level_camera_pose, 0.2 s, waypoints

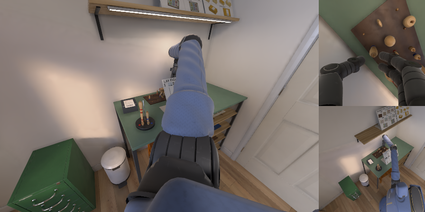R 137 412 1134, -18 98 3, -14 0 -99, 32, tips 0 -28 176, 15 26 178, -15 27 178. Base. Head -72 32. Camera 519, 0 54 84, 100 0 0
R534603533482598503486500401032t500500500i500500500m500500500 B500500500 E500500

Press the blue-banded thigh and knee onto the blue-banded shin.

R534606533483598503486500401032i500501500
